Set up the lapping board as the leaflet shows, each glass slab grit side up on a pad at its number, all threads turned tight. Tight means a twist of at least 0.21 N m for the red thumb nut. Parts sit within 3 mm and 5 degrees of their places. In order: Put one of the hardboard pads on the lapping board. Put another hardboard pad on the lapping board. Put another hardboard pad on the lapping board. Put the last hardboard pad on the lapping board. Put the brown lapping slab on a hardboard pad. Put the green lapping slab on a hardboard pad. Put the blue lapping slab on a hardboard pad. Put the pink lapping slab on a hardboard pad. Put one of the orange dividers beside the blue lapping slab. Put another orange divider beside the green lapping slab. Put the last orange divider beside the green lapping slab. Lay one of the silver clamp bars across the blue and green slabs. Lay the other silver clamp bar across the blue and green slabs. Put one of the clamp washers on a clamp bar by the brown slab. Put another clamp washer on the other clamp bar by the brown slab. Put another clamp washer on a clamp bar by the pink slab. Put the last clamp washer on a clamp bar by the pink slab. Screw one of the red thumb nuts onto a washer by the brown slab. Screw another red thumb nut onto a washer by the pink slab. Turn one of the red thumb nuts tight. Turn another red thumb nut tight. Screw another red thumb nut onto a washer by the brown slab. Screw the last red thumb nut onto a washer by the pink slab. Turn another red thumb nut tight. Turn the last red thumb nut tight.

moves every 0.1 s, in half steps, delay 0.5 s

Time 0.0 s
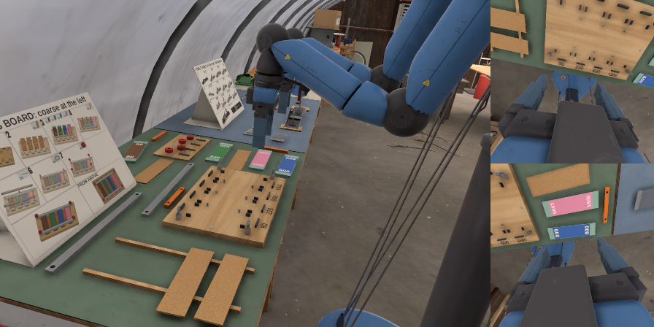C522 R546580575500600500522500598094e613542538 L521574471500600500522500598094e587541434

hold
R500504500 L500504500
R500514500e500516500 L500514500e500516500
R500528500e500532500 L500528500e500532500
R500540500e500542500 L500542500e500542500
R500550500e503542499 L500552500e503544499
R500550500e503542499 L500550500e503542499
R500544500e500540500 L502542501e500540500
R500538500e500540500 L502536501e500540500
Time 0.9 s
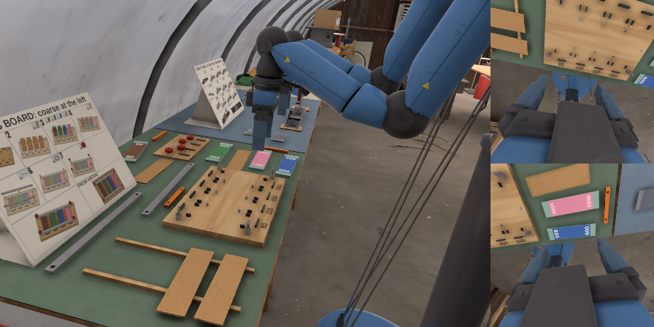C522 R546584575500600500522500598094e613545538 L521578471500600500522500598094e587544434

R501540498e500542500 L501540498e500542500
R501542498e500542500 L501542498e500542500
R500540500e500542500 L500542500e500542500
R500538500e500542500 L500538500e500540500
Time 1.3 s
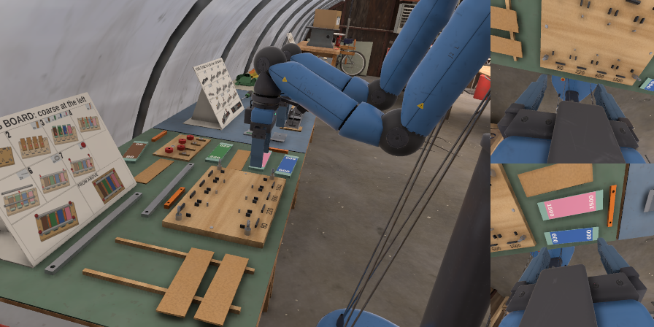C522 R545594575500600500522500598094e614555538 L520589471500600500522500598094e587554434

R502538501e500542500 L500538500e500540500
R502534501e499540502 L500532500e497540501
R500520500e497532501 L500520500e496532503
hold
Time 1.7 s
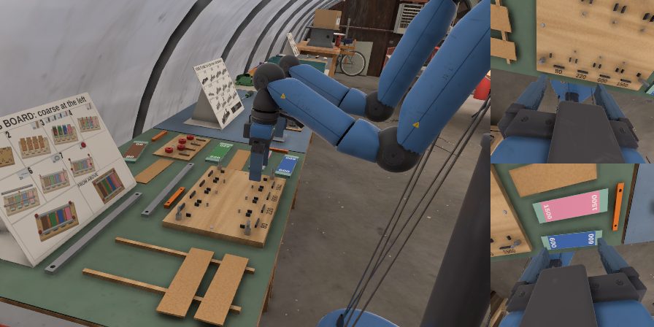C522 R546603575500600500522500598094e614564538 L521598471500600500522500598094e588563434

hold
hold
hold
hold
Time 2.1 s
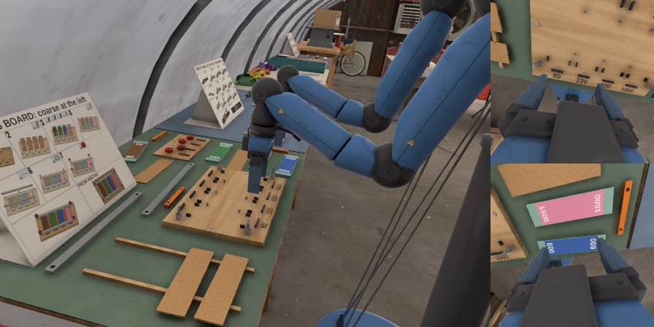C522 R546610575500600500522500598094e613572538 L521605471500600500522500598094e587571434

B501500501
B505500505
B510500511
B516501518
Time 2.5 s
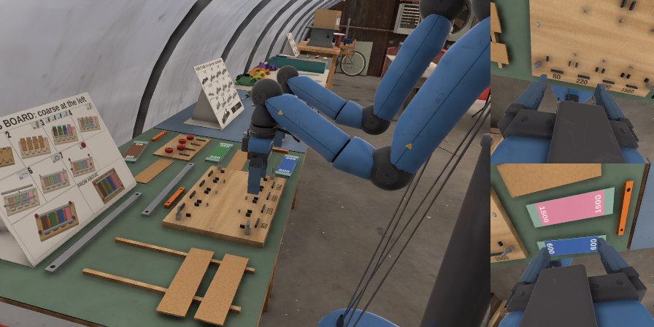C522 R546610575500600500522500598094e613572538 L521605471500600500522500598094e587571434

B522501523
B528502528
B531502532
B533502535
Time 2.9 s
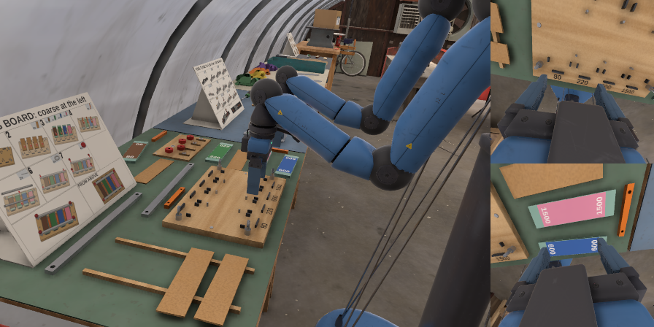C522 R542610574500600500520500598094e610572538 L519604469500600500520500598094e586571434

B534502537
B534502537
B533502536
B532502534
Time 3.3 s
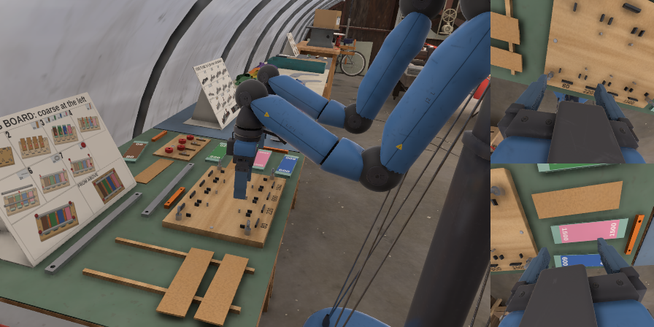C522 R522610567500600500512500599094e593572537 L508605460500600500512500599094e577571431

B529502530
B524501526
B519501521
B513501515
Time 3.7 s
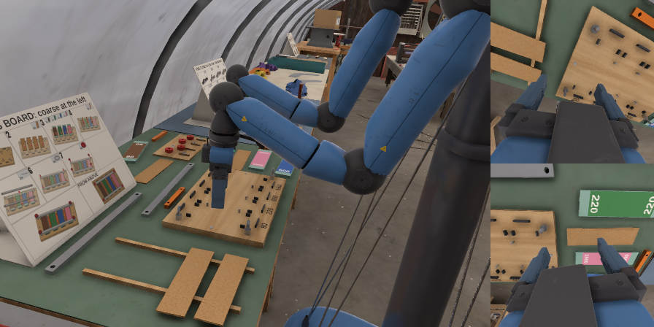C522 R497610554500600500501500600094e571572533 L494605447500600500501500600094e567571426

B508500508
hold
hold
hold
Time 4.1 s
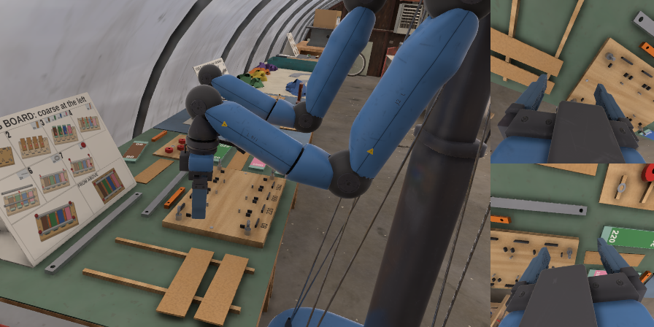C522 R479610544500600500493500600094e555572528 L485605437500600500493500600094e560571421

hold
hold
R493502501500494500476 L503504495501494503472
R485506503500484500500 L508506490502484505500
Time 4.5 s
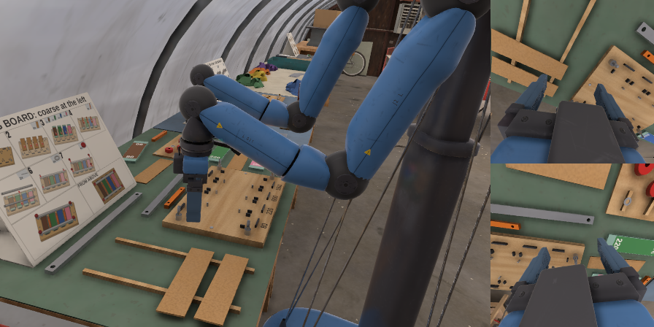C522 R477610542500600500491500600094e552572527 L484605435500600500491500600094e559571421

R473510508500472500500 L519512483502470505500
R462514511500460500500 L528518474500458500500
R450518511500448500500 L535524467501446498500
R442520514500440500500 L539528462502438497500
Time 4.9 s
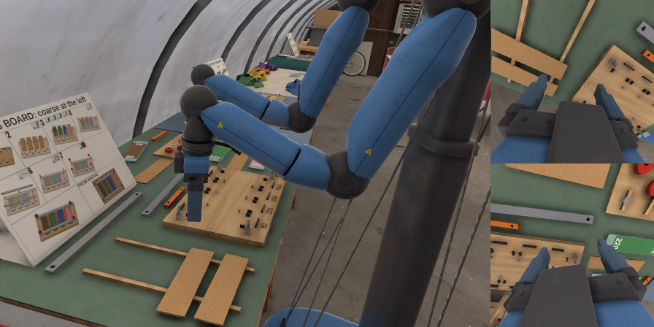C522 R476610542500600500489500599094e552572527 L485605435499600500489500599094e560572420

R439522514500436500500 L541528459500436496500
R439522514501436503500 L541528459499436497500
R439522514501438503500 L540528461500436500500
R439520514500438500500 L541528463500436500500
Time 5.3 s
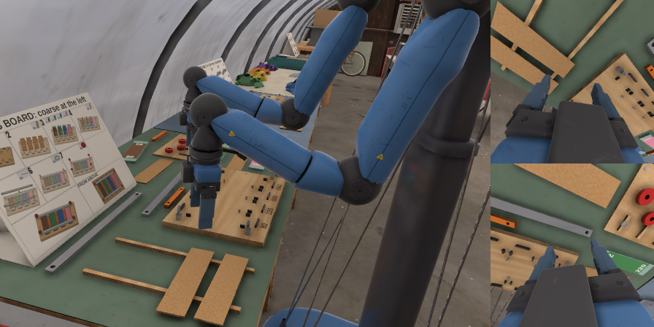C522 R468614544500600500461500592070e545570529 L490609429498600500460499591067e567574418

R448518512500444500500 L537524466498442499500
R456516510501452503500 L531520469498452499500
R468512508501466503500 L521516479500466500500
R481506505500480500500 L514510487500480500500
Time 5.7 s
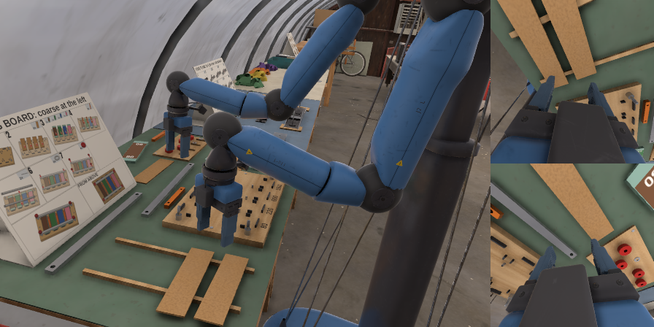C522 R455619547500600500422500563070e533564532 L499615420499600500421499561066e577576416

R492502502500492500500 L507504495500492500500
L501500498500498500500
hold
hold
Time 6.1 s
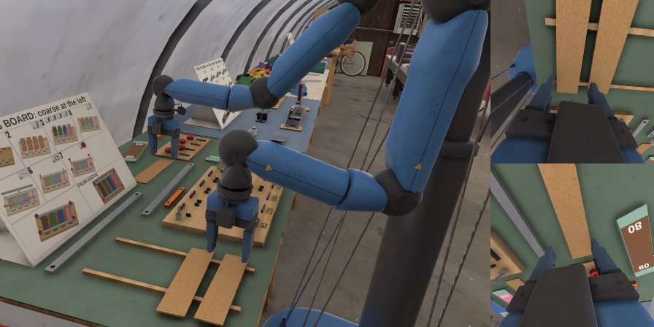C522 R445623549500600500405500532070e523557534 L506620414500600500404500529066e585576415

hold
R500498500 L499500490
L497504477
L491510458
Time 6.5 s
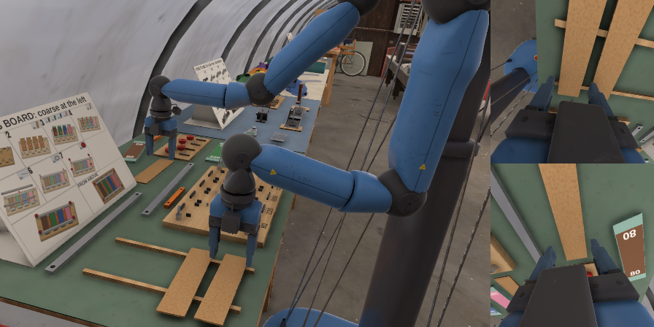C522 R444623550500600500404500528070e521556534 L507621413500600500403500525066e585576415

L486516447
L489526457500498500500
L497534477
L499528490498500499500
L499516497
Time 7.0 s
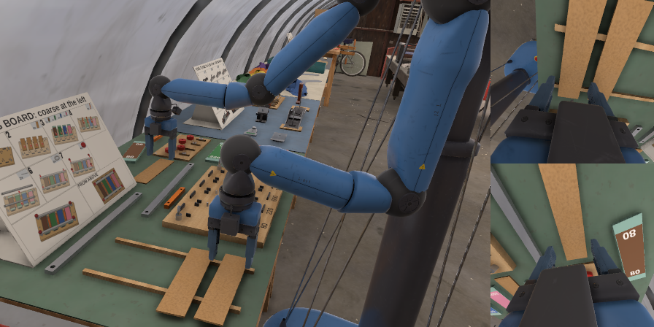C522 R444623550500600500404500528070e521556534 L506621410500600500403500525066e584576415

L499506502
L502502501
hold
L500500500
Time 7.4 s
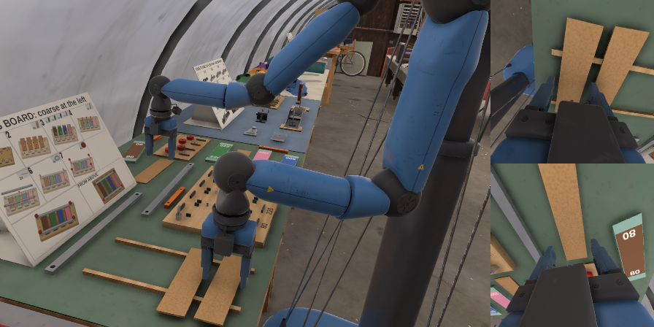C522 R444623550500600500404500528070e521556534 L504627402500600500403500524066e582576414

L500500500500500500460
L500500500500500500460
L500500500500500500460
L500500500500500500460
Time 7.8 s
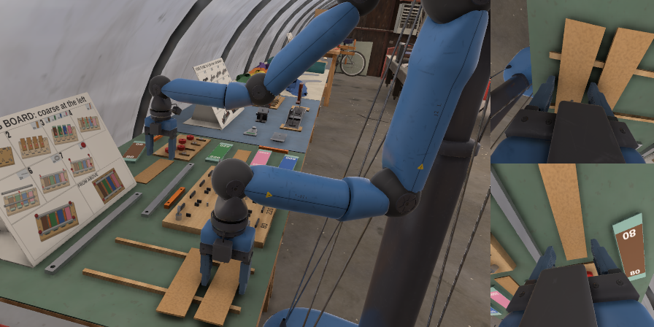C522 R444623550500600500404500528070e521556534 L504629402501600500403501524066e583576414

L500500500500500500490
L500500500500500500490
L500500500500500500490
hold
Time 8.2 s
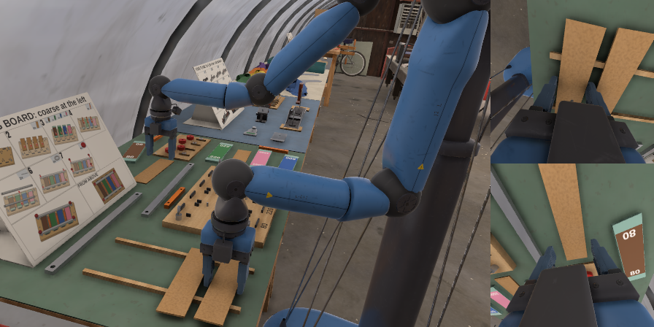C522 R444623550500600500404500528070e521556534 L504629402501600500403501524053e582576414

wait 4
L500486500
L501468503500502500500
L499446518500510500500
L498432540500520500500
L499448575500540500500
L498474606501558498500
L499490621501566498500
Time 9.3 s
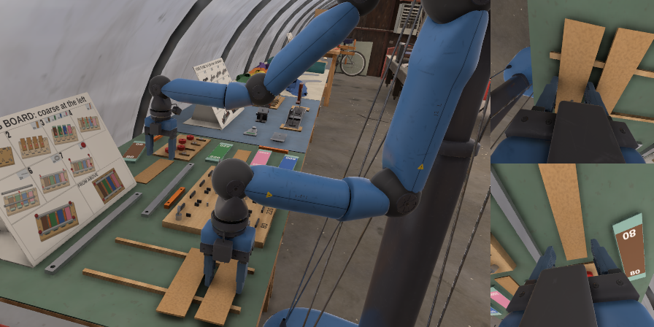C522 R444623550500600500404500528070e521556534 L504627402500600500403500525053e582576414

L500498624503566499500
L498502623503566499500
L498500623503566499500
L497500624503568499500
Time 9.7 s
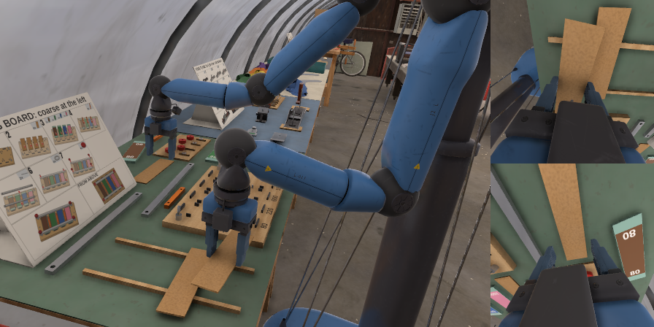C522 R444623550500600500404500528070e521556534 L504616414500600499411500546053e581576415

L497500624502568501500
L497500624502566501500
L498502623503566499500
L500506612501560498500
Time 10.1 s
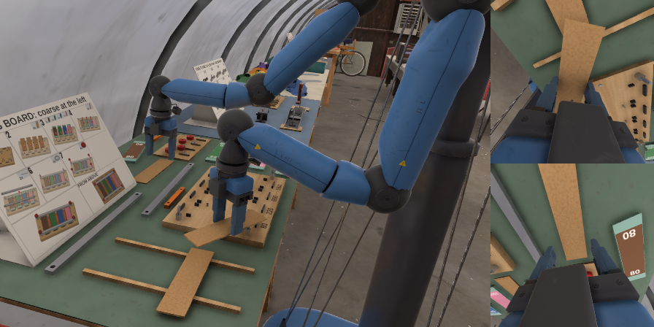C522 R444623550500600500404500528070e521556534 L503615441500600499444501583053e576575419

L500512594500552500500
L498520561502534501500
L499528527503516499500
L500528509
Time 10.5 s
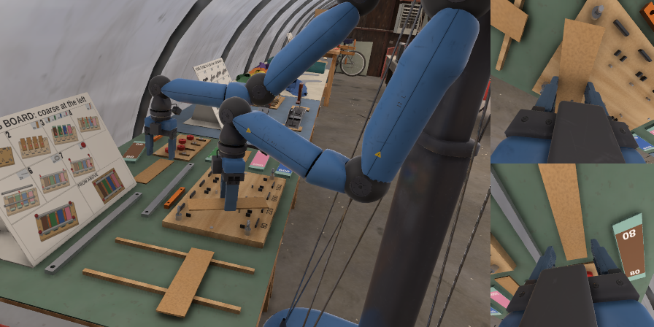C522 R444623550500600500404500528070e521556534 L503615468500600499492501600053e568573428

L501520503
L500516500
L500514500
L501508498
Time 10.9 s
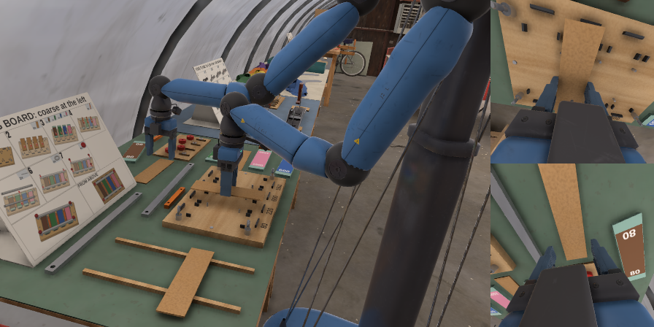C522 R444623550500600500404500528070e521556534 L502618485500600499524501597053e563571435

L500502500
L500500500
hold
hold
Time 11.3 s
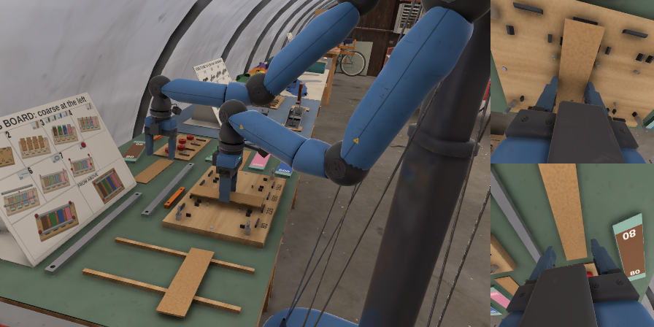C522 R444623550500600500404500528070e521556534 L502623485501600500525500597053e563571435

L500500500
L502504501
L502508501
L500508500
L500508500
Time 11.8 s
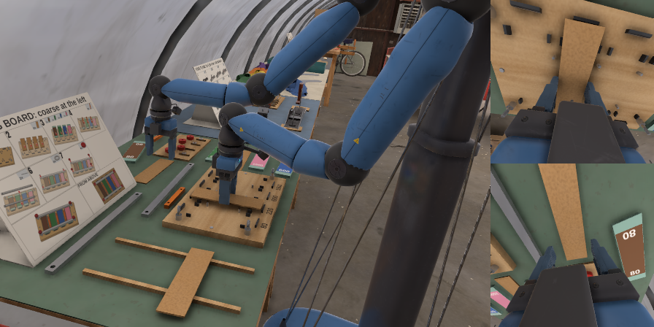C522 R444623550500600500404500528070e521556534 L502624485501600500525500597053e564571435

L500508500
L500508500
L500506500
L500504500
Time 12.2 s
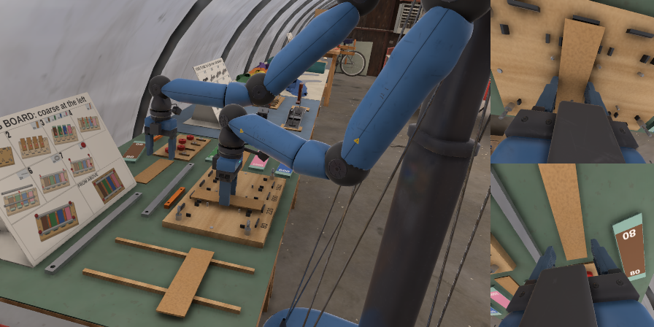C522 R444623550500600500404500528070e521556534 L502625485501600500525500597053e564571435

L500502500500500500500
hold
hold
L500502500500500500513
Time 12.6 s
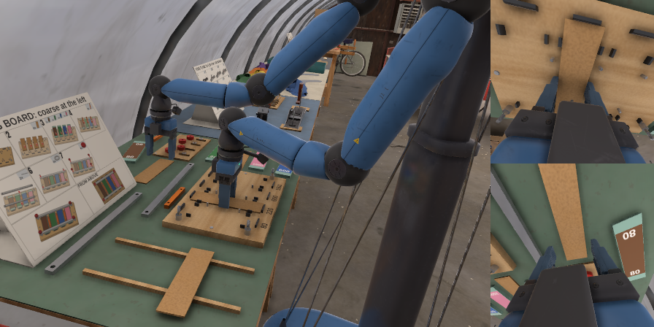C522 R444623550500600500404500528070e521556534 L502627485500600500525500597053e564571435

hold
hold
hold
hold
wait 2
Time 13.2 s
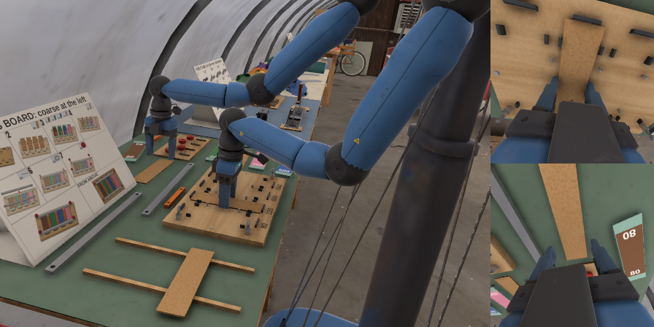C522 R444623550500600500404500528070e521556534 L502627485500600500525500597053e564571435

hold
R497502489 L500488500
R492504477 L500474496500498500504
R486508460 L496468475500484500500
R483516449499498502500 L491470449500466500500
R488528456 L483480427500450500500
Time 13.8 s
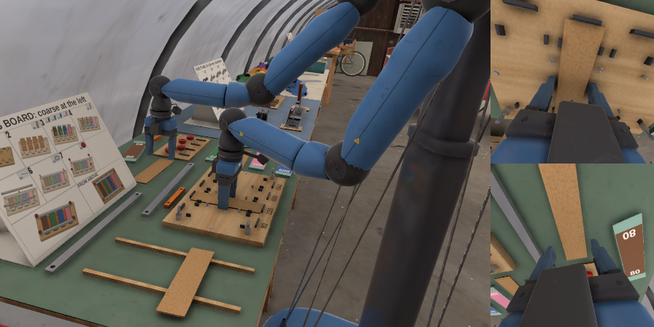C522 R444623550500600500404500528070e521556534 L502627486500600500525500597066e564571435

R493534476 L481494411500440500500
R498526492 L481500407500436500500
R500516500 L481500407500436500500
L481500407498436499500
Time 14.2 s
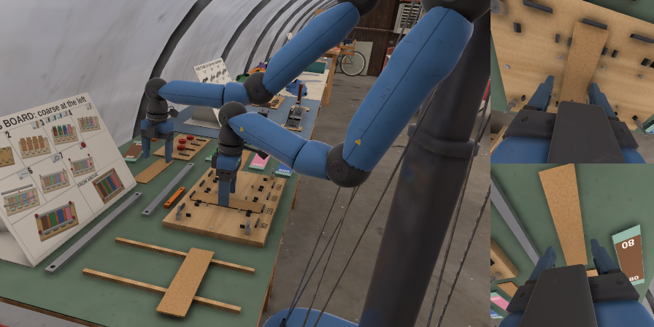C522 R441625542500600500404500528070e519554531 L501621480500600500512500599070e565572432

R500502500500500500460 L482500405498438499500
R500500500500500500460 L480500404497438501500
R500500500502500501460 L480500404497436501500
R500500500502500501460 L479500406500436500500
